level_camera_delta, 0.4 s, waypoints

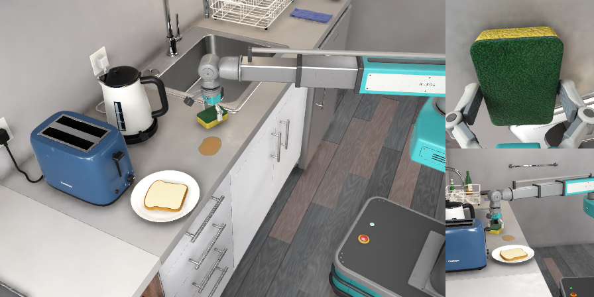R -72 932 1214, 0 100 0, -62 0 78, 69. Camera 1872, -3 67 74, 100 4 0

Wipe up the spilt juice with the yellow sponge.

R500501500500500500481
